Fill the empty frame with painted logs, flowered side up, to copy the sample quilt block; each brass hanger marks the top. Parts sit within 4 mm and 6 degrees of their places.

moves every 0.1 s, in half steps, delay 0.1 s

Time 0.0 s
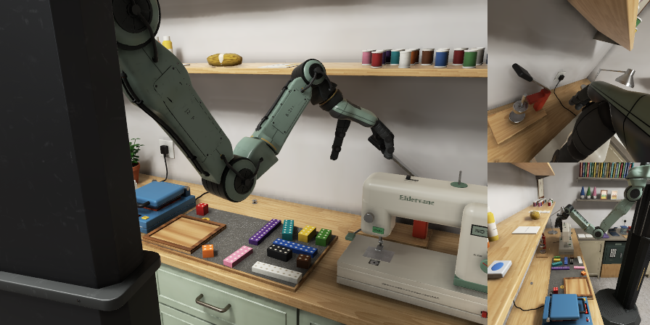C517 R578580517510599508599491489115t519487648i527625649m505626650r484626645e491576463

hold
Rm500498500
Ri497500500m500477498r500488501
Ri495500500m501448482r500451492
Ri493500499m502435455r502430465
Rm502452449r503439438
Rm502479463r504471444
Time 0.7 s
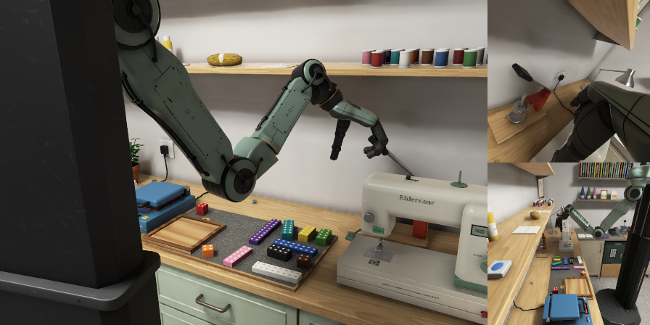C517 R578580517510599508599491489087t519487648i521622649m506563619r483564625e491576463

Rm501495485
Rm501498492
Ri500501500m500500495
R492496502502498499500t500503501i500497500m500500496r500500499
R479490506504494501500t500507501i500494500
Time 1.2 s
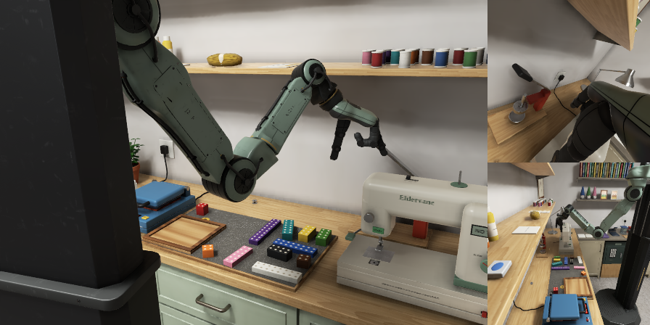C517 R578580517510599508599491489080t520487647i520621650m508552591r487548581e491576463

R461482510508490500500t500510501i500491500
R444474517513486501500t500511500i500490500
R425468522517480502500t500510500i500490500
R408458528521474503500t500511500i500489500
R397454531524472506500t500511500i500489500
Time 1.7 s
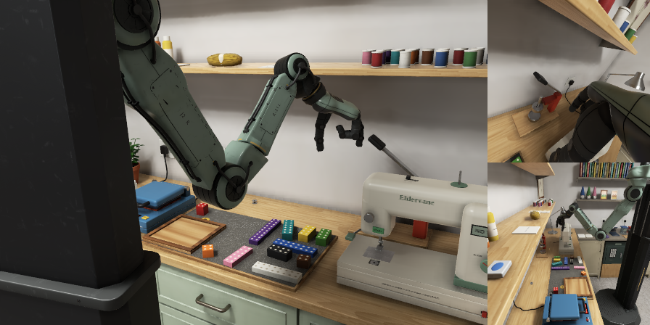C517 R563573522508597521600492502058t520502649i520606650m508552590r487548580e486579461

R393452532525470508500t500511500i500489500
R391450535525468508500t500511500i500489500
R389450535525468510500t500510500i500490500
R390448537524468514500t500510500i500495500
R390450537524466514500t500499500
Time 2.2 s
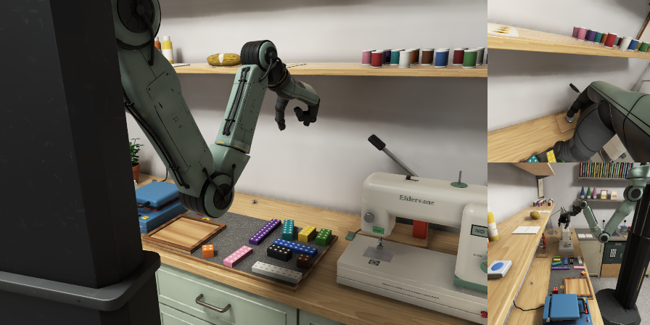C517 R533559532493590544596494528033t520518649i520589650m508552590r487548580e478583458

R390450537524466514500t500507499i500491498m500500498r500500498
R392450537523468517500t499500500i500498500m500501500r499500500
R392450539521468517500t500504500m500500501
R392450539522466519500t500504500i500498500m500500501
R390450539522466519500t501513498i501488498m500500497r500500497
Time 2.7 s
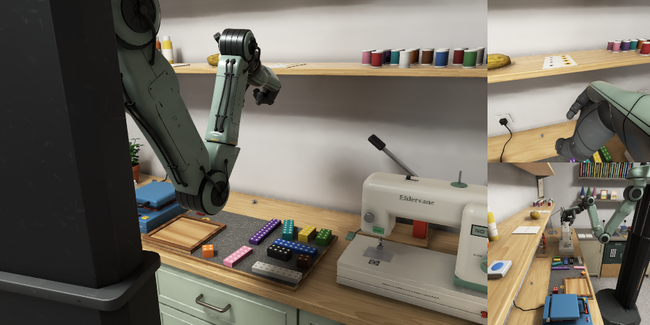C517 R502545543467577555584497554028t519523649i520586650m508552590r486548580e476582461

R391450541520466520500t500501500i499501500m500500499r501500500
R395450540518466522500m500500501
R401454539516468523500
R410458534513472519500
R425466528510478516500
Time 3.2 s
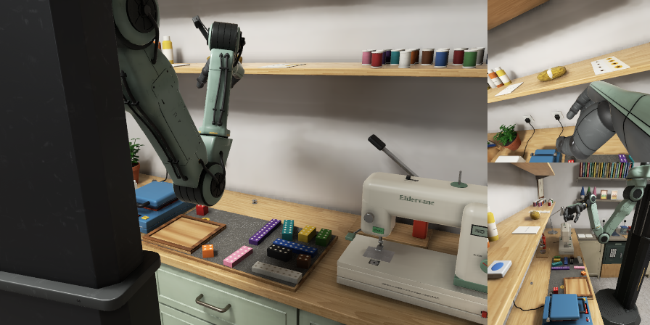C517 R472531554439559552564499576025t519525649i520586650m508552590r487548580e474580467

R446474522510482514500
R463482516507488511500
R480490509503494505500
R493496504
hold
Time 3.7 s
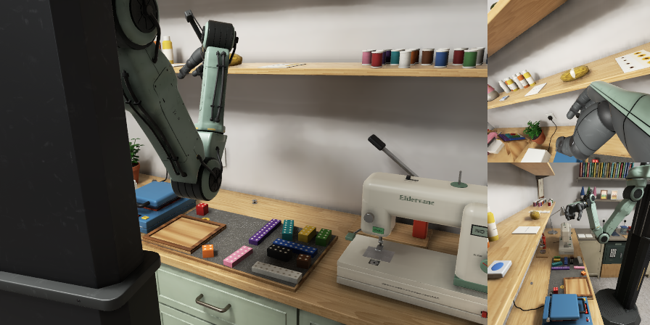C517 R460526558428551548555500584025t519525649i520587650m508552590r487548580e471579471

R500500500501500502500
hold
hold
B496500500
B484500500
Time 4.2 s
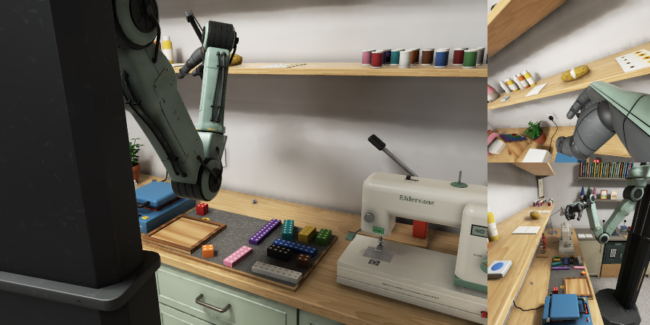C517 R460526558428550548555500584025t519525649i520587650m508552590r487548580e471579471

R499498496 B470500500
B459500500
B454500500
B454500500
B460500500
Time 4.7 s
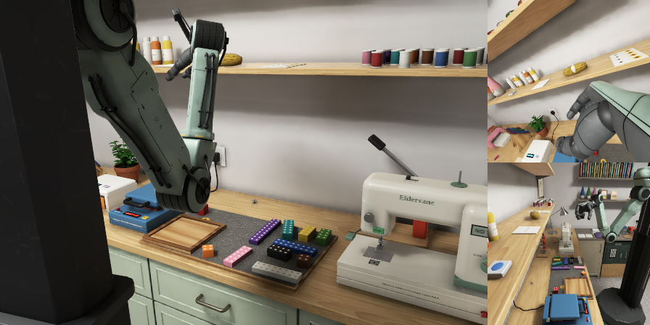C517 R454525539428550548555500584025t519525649i520587650m508552590r487548580e466579455

B471500500
B485500500
hold
hold
hold
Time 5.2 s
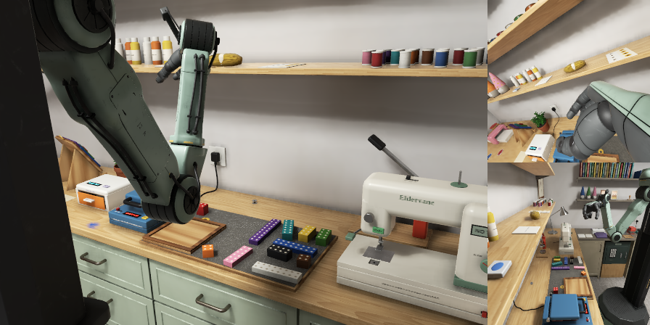C517 R451526530428550548555500583025t519525649i520587650m508552590r487548580e462579442

hold
hold
R499500496
R501510502e500510500
R501526504e501524502
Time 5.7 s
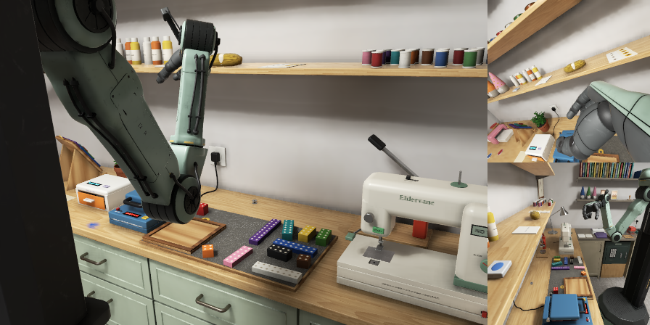C517 R451526530428550548555500584025t519525649i520587650m508552590r487548580e462579442

R501538502e500538500
R499546498e497544495
R499548498e496546491
R500544500e498542494
R500540500e500540500
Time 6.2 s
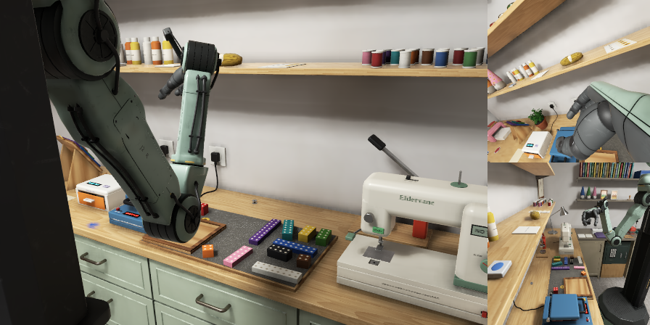C517 R451538530428550548555500584025t519525649i520587650m508552590r487548580e461589441

R500542500e500542500
R500540500e501540502
R500538500e501540502
R500540500e500540500
R500540500e500540500
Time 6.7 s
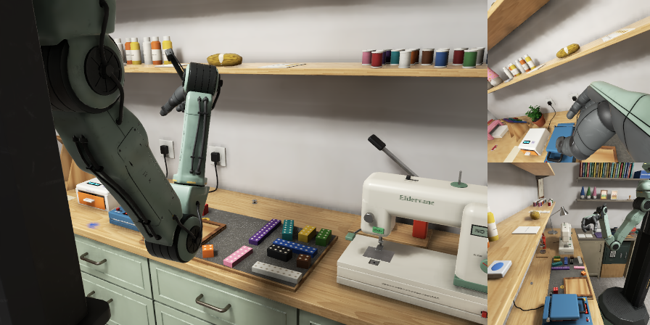C517 R451549530428550548555500584025t519525649i520587650m508552590r487548580e461600441

R500536500e501538504
R500524500e505532513
R500510500
R500502500
hold
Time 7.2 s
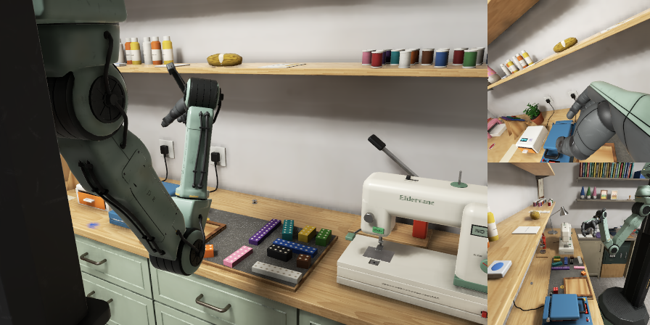C517 R451555530428550548555500584025t519525649i520587650m508552590r487548580e462609443

hold
hold
R507512502499506498500
R515524502499512498500
R524536504497518497500
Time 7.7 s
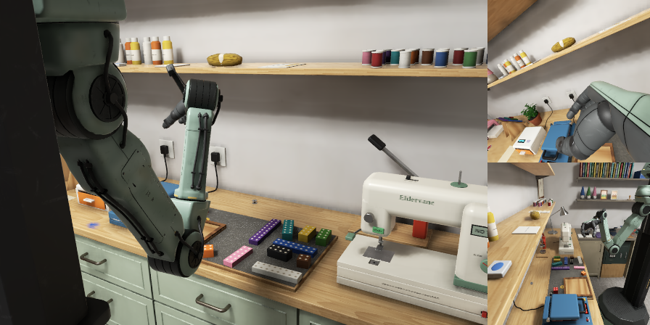C517 R452558530429551550557500582025t519525649i520587650m508552590r487548580e461609442

R531550506497526495500
R542568510494534493500
R549582512494540493500
R553590513492544494500
R557592514492548492500
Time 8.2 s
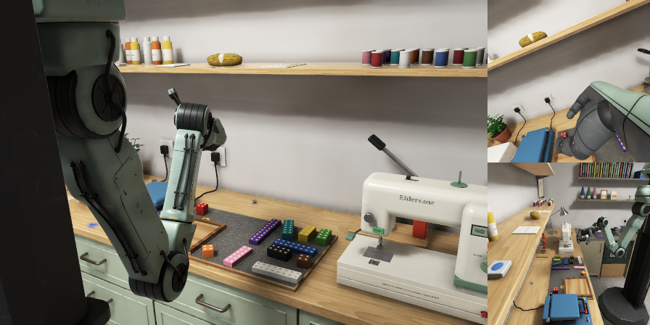C517 R464575533449556565579500562026t519525649i520587650m508552590r487548580e454616430

R558594516490548492500
R556596516490548494500
R558596518490548494500
R558594518488548495500
R557594520489550497500
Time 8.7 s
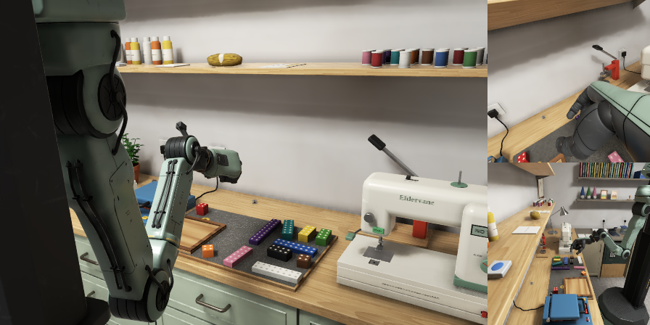C517 R482601538484565574598500522026t519525649i520587650m508552590r487548580e446619420

R557594520489550497500
R559594520489548499500
R559594522487548499500
R555586521488544501500
R550578518490542501500
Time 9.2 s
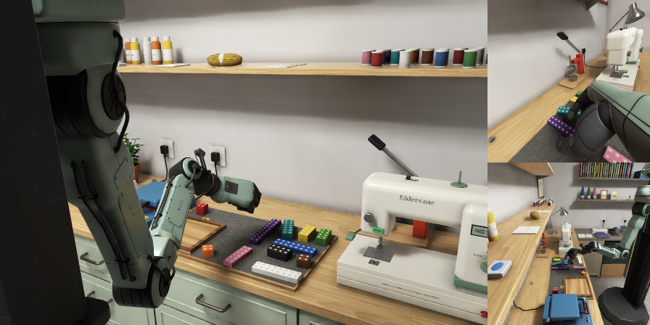C517 R499628543516573566597499478026t519525649i520587650m508552590r487548580e446617427

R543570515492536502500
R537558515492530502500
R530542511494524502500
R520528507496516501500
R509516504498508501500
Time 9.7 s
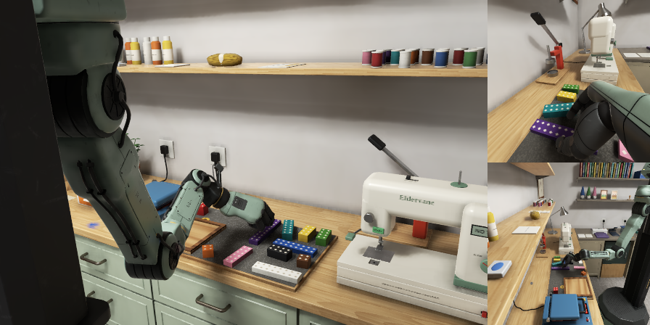C517 R510644546532577555587498452026t519525649i520587650m508552590r487548580e448611442

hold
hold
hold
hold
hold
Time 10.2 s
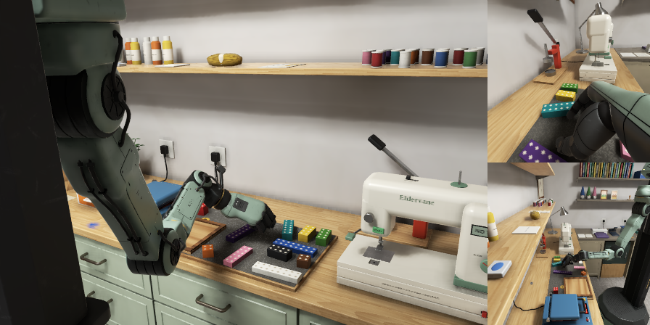C517 R511645547533577554586498450026t519525649i520587650m508552590r487548580e449610444

R490500503500504500500
R479500506500508500500
R461500510500510500500
R450500513500514500500
R446500514498516501500
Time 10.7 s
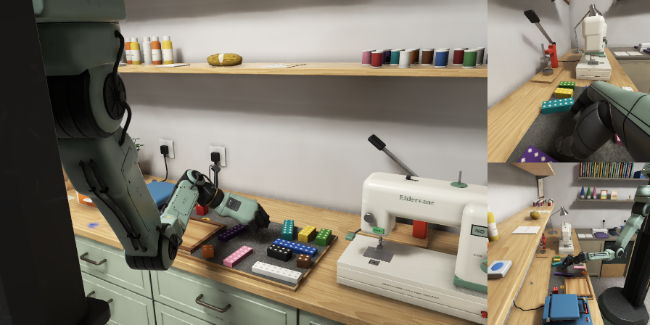C517 R505645548537577552583498444026t519525649i520587650m508552590r487548580e447609447

R449500511499516502500
R461500510501512502500
R475500507500508500500
R486500504
hold
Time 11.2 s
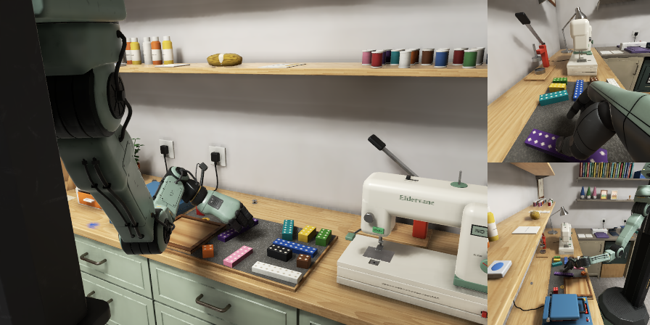C517 R495645550542577547576498435026t519525649i520587650m508552590r487548580e442604455

hold
hold
R488500503
R474500505
R470500506
R472500505500502500500
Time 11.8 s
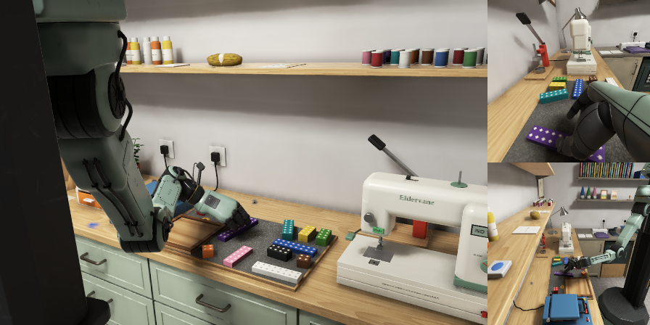C517 R492645551542578547576498435026t519525649i520587650m508552590r487548580e441603456

R483500505
hold
hold
hold
R506510507
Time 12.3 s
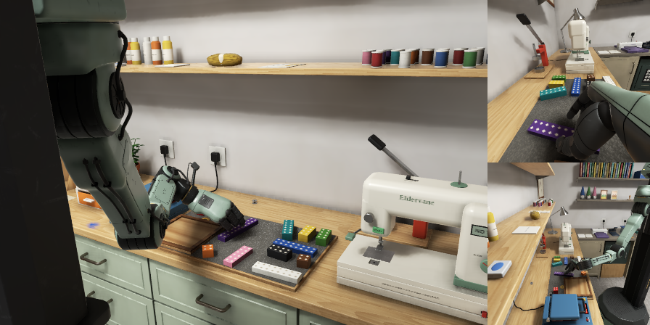C517 R488645552543578546575498434026t519525649i520587650m508552590r487548580e439602457

R512522513t500502500i500499500
R512526513t500505500i500496500m500500499r500500499
R508524508t500502500i500499500m500500499r499500500
R505516503501498502500t500504500i500496500m499500500
R502510501t500504500i501495500m500500501r500500501
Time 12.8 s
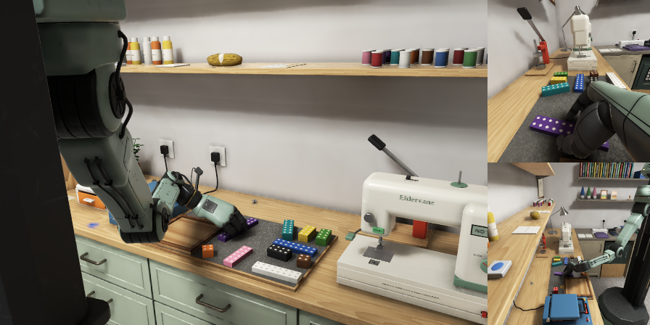C517 R490651555543578546576498434021t519528649i520585650m508552589r486548579e440600460

hold
Rt500504500i501495500
Rt500501500i500499500
Rt500504499i500495499m500500498r500500498
Rt501508498i501491498m500499496r500500496
Rt501509498i501490498
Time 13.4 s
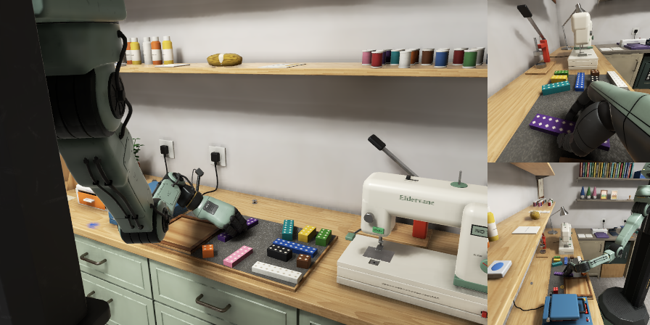C517 R491652555542578547576499435016t520532649i520581650m508552589r487548579e441600460

R500498500t500510498i501489498m500500496r500500496
R498486501m500500496r500500497
R498474501500498500500m500500496r500500497
R492470502498486501500t501511498m500500496r500500497
R485474504498472499500
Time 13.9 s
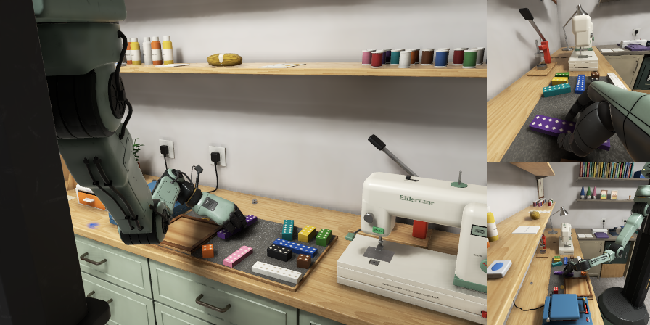C517 R490648555541578548577499437014t519532649i520579650m508552582r487548573e441600460

R477480506499460498500m500500496r500501497
R471482508499452498500
R469486508499448498500m500501497r500501497
R468490511499446498500
R468494513499446498500t502510498m500501498r500501498
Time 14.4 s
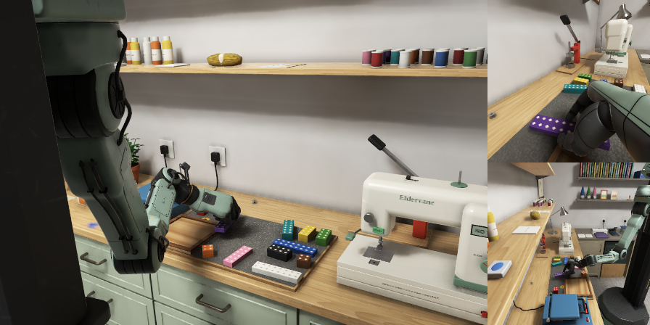C517 R482643558518579559597497474015t519532649i520579650m508552577r487550569e440610445

R468496513500444500500
R468498513502444499500
R470498512501444498500m500501499r500501499
R469498514501444498500
R469500514502446499500
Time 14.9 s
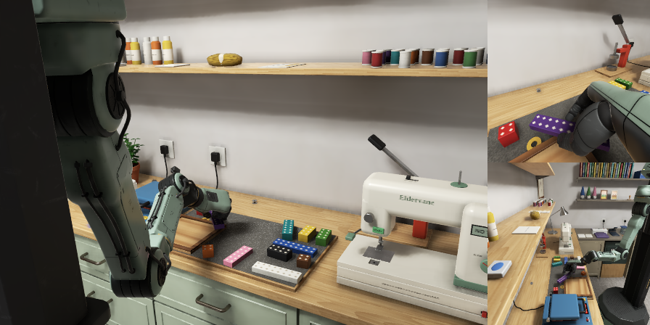C517 R471642562488580559596495527015t520532649i520579650m508554576r487551567e443616432

R469502514500446500500
R469504514500446500500
R469506516502448499500
R471506516502450499500
R475506515500456500500
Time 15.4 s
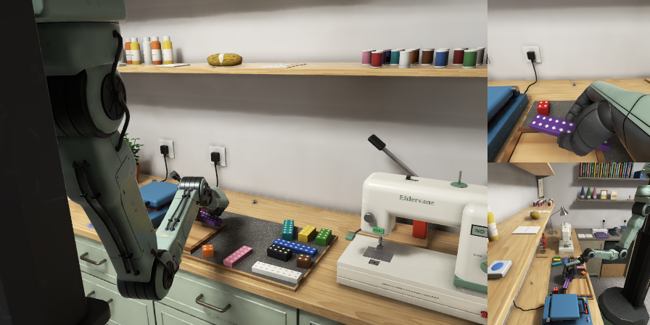C517 R461643565462580547571493570015t520532649i520579650m508554575r487551567e447616431

R480506511500464500500
R486510508501474502500
R491508504502484501500
R496506501500492500500
hold
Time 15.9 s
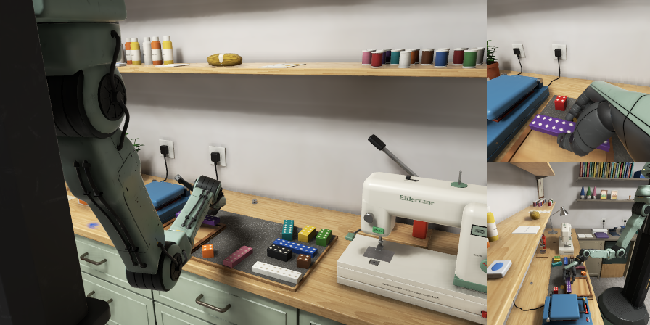C517 R456645567452580536551492586015t520532649i520579650m508554575r487551567e451614436

R501500502501500502500
hold
hold
R500508500498500501500
R500514500
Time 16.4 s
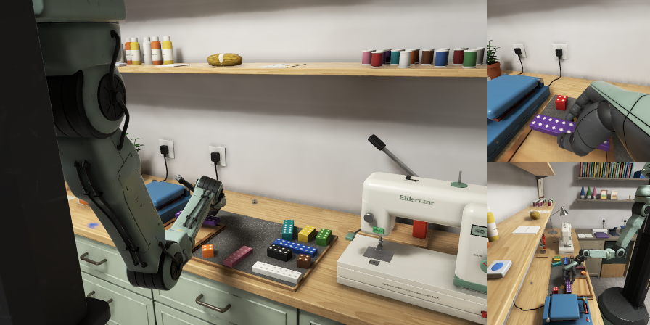C517 R456645567451580536550493586015t520532649i520579650m508554575r487551567e451614436

R499512502
R499506502
R498504501
R498504501
R499506498501500504500
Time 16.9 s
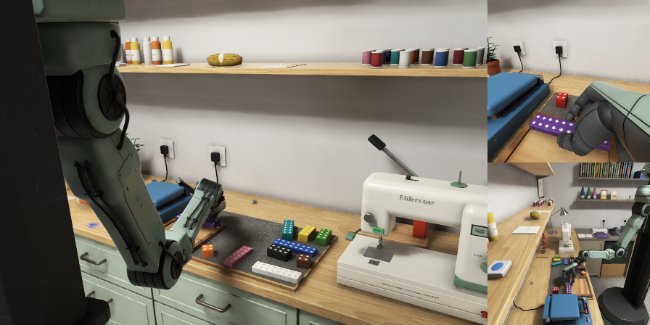C517 R456648568451580535550493586015t520532649i520579650m508554575r487551567e451613437

R502506499504500507500t500508498i501492498
R505506503t500503499i500497499
R505502505t500499500i500501500
hold
R502500501t500499500i500501500
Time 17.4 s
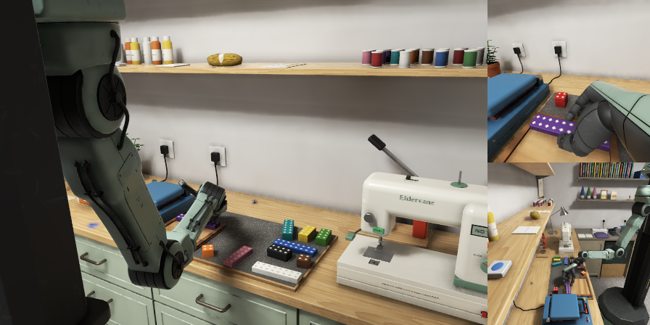C517 R457649568448578536551493586017t520531649i520581650m508554575r487551567e452613437

Rt500499500i500501500
Rt500497500i499503500
Rt500493500i499506500m500499504r500499504
Rm500498508r500497507
Rt500497500m500499510r500498509
Rm500499508r500499507
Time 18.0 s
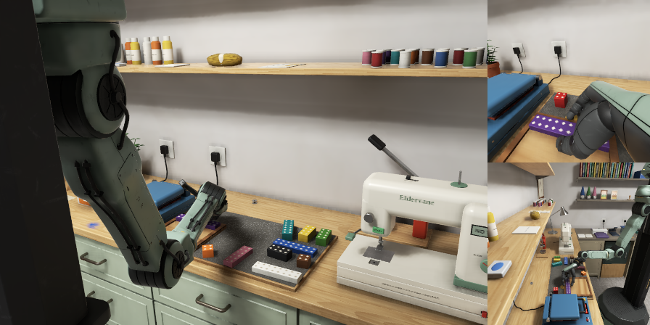C517 R457649568448578536551493586026t519525649i519586651m508553579r487550571e452613437

R500496500t500501500m500500503r500500505
R500486500m500500503r500500503
R503474497m499500503
R523468486r500500501
R548468471498502499500m500501502
